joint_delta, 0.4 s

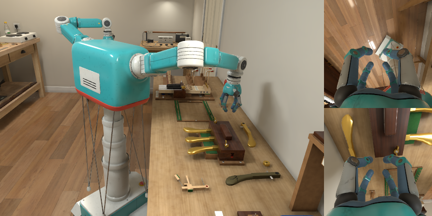R joints 80 127 -93 113 -73 75 93, 248 -598 989, 0 1 -100, 8 100 1, 35, tips 0 -24 123, 24 0 123, 0 24 123, -24 0 124. L joints 82 114 -69 127 -68 90 16, 301 444 1069, 1 0 -100, 96 -27 1, 36, tips 0 25 123, 25 0 123, 0 -24 123, -25 0 123. Torso joints 434. Base. Camera -738 -1110 1460, 66 63 -41, 70 -71 2

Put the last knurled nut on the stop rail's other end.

R486510418293546480304499t500500500i500500500m500500500r500500500 L499500499501499499501501t500500500i500500500m500500500r500500500
